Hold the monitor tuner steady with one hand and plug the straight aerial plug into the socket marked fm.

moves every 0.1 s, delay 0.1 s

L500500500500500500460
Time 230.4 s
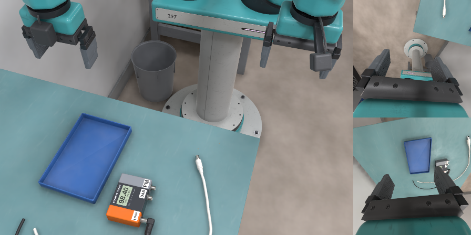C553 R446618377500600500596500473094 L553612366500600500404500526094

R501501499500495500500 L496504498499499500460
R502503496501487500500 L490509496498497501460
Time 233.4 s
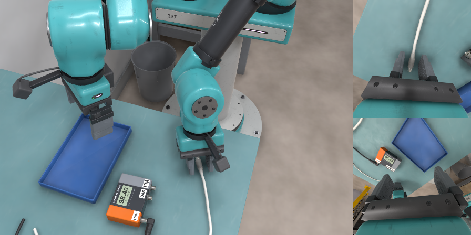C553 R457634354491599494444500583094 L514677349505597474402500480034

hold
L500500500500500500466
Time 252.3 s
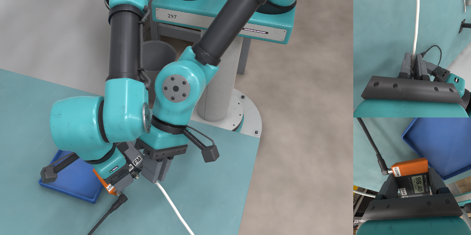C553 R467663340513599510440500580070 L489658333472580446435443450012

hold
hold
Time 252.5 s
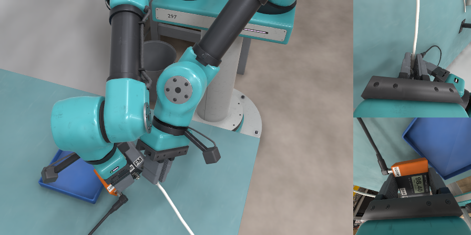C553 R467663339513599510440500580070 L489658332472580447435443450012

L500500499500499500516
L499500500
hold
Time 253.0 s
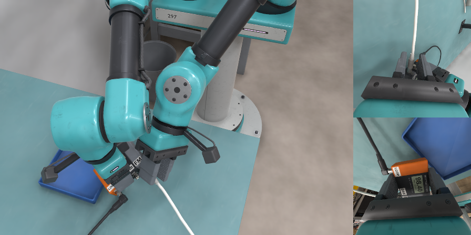C553 R467663340513599510440499580070 L488658333472580446435443449028

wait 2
L506493501
L513485502
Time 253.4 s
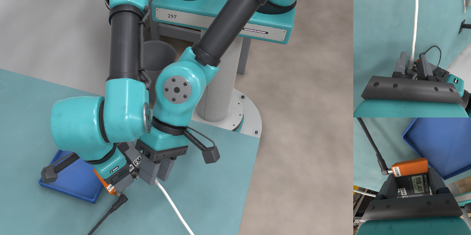C553 R467663340513599510440499580070 L489658333472580446435443449028

L523477502
L533472501
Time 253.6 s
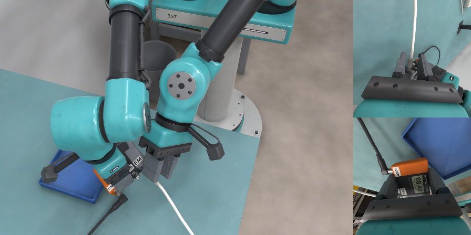C553 R467663340513599510440500580070 L492654333472580446435443449028

R501499498499497501500 L540468499
R502500496497493503500 L541470497
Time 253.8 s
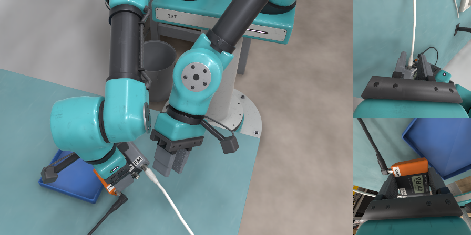C553 R467663339513599510439500579070 L501647333472580446435443449028

R504502492495489505500 L541473496
R505502489494486506500 L540474496
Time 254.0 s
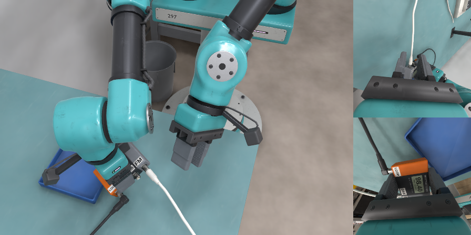C553 R467664338509599508434500575070 L509641332472580446435443449028

R507504486493485506500 L532480496
R507504485492485506500 L520488497
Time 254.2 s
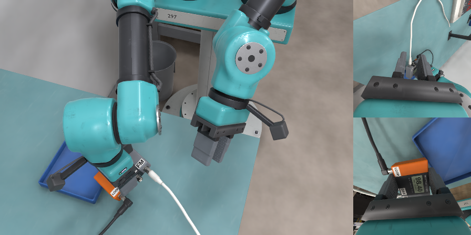C553 R468664336505600505428500569070 L516636332472580446435443449028

R507506486492485506500 L510495499
R507507487491485505500 L503498500499500500500
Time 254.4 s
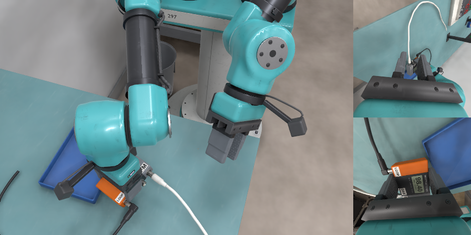C553 R470666332499600498419500558070 L522633331472580447435443449028

R506509488491484504500
R505509490491484504500
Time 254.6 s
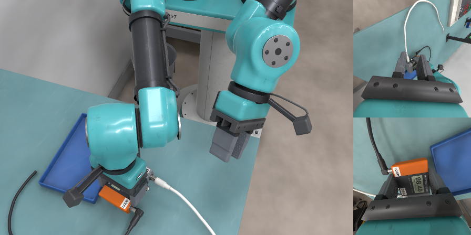C553 R471667330496600494414500551070 L522633331472579446435443450028

R503510492491485504500
R503509494491486503500
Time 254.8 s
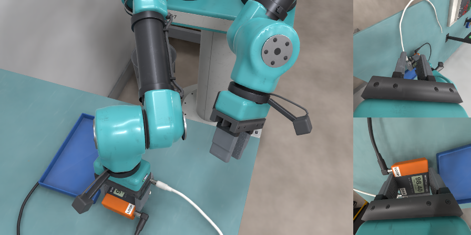C553 R472670327493599485407500538070 L522633331472579446435443450028

R502508496493489501500
R501506498496493501500
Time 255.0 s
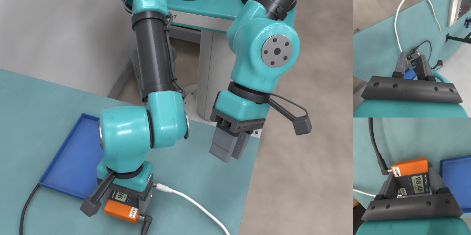C553 R473672326493597478404500528070 L522633331472579446435443450028

R500505499498498500500
R500504500
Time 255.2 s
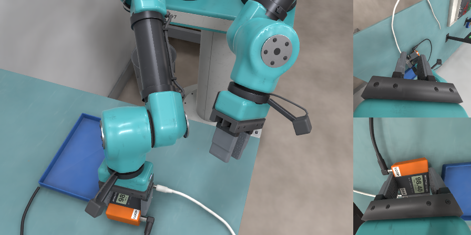C553 R473674326494597475403500524070 L522633331472579446435443450028

R499503500500500500500
R500502500
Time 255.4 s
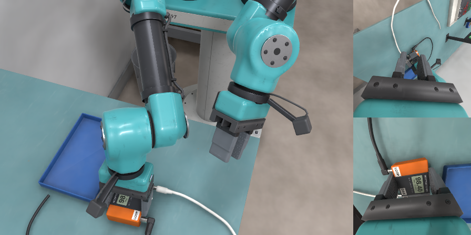C553 R473675326494597475403500525070 L522633331472579446435443450028

hold
hold
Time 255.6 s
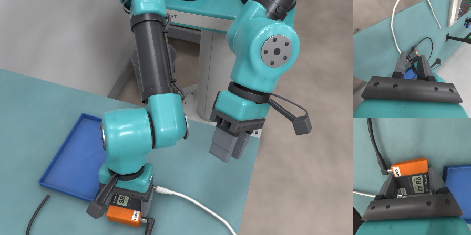C553 R473675326494597475403500525070 L522633331472579446435443450028

R500501500500500500514
hold
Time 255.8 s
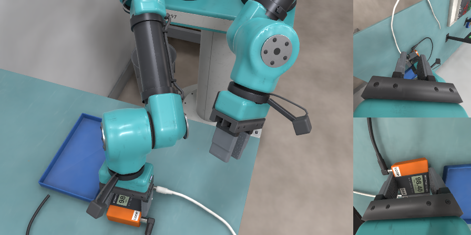C553 R473675326494597475403500525073 L522633331472579446435443450028

hold
hold
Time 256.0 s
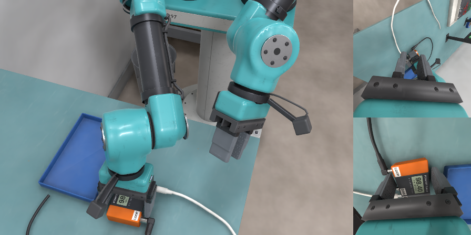C553 R473675326494597475403500525084 L522633331472579446435443450028

hold
hold
R500494500500500500510
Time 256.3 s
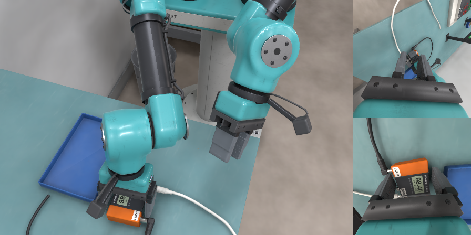C553 R473675326494597475403500525084 L522633331472579446435443450028

R499486501
R498474503
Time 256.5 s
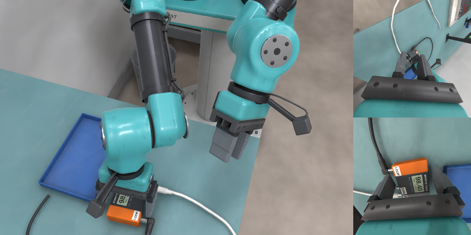C553 R473672326494597475403500525094 L522633331472579446435443450028

R496464506
R494460511
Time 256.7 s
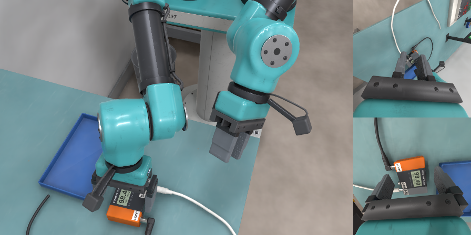C553 R472665327494597475403500525094 L522633331472579446435443450028

R492460516
R490464519
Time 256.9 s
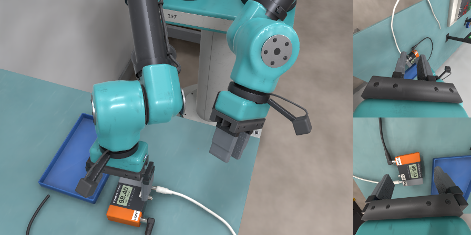C553 R470656330494597475403500525094 L522633331472579446435443450028

R488469520
R490478517
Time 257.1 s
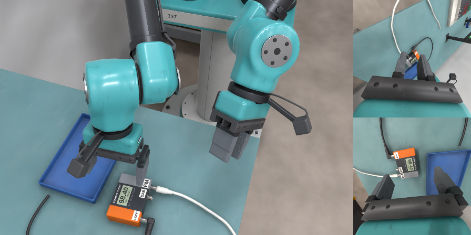C553 R468649335494597475403500525094 L522633331472579446435443450028

R493486512
R497494506
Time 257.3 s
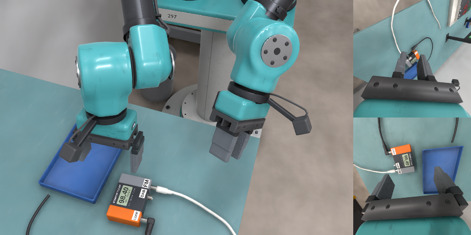C553 R466645338494597475403500525094 L522633331472579446435443450028

hold
hold
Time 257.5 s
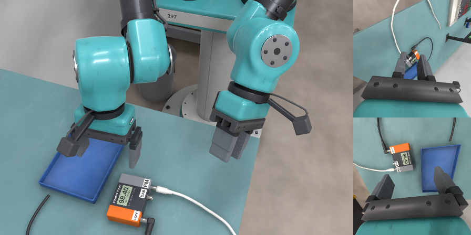C553 R466645338494597475403500525094 L522633331472579446435443450028

hold
hold
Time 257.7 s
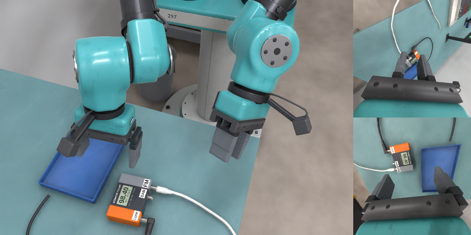C553 R466645338494597475403500525094 L522633331472579446435443450028

hold
hold
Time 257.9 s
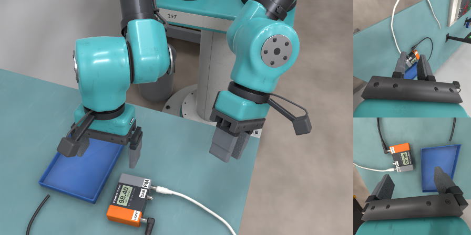C553 R466645338494597475403500525094 L522633331472579446435443450028

hold
hold
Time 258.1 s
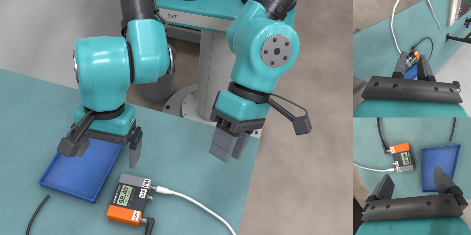C553 R466645338494597475403500525094 L522633331472579446435443450028

done
